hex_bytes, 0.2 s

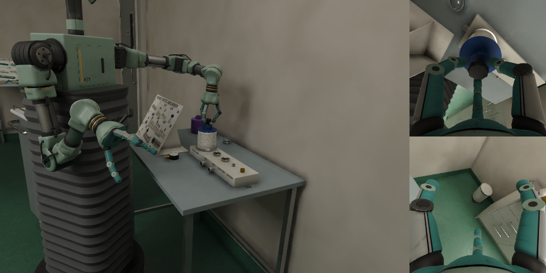R -190 309 769, 77 46 -43, -47 -5 -88, 142, tips 0 -82 147, 71 41 147, -71 41 147. L 30 338 1415, -8 100 1, 99 8 11, 47, tips 0 32 147, 27 -16 146, -27 -16 146. Base. Camera 547, 1 29 96, 100 -5 0

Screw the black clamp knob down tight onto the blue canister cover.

8008008008008008000008008008008008008008008008008028017FE7FA80231BA9E800800800800800800800800800800800800
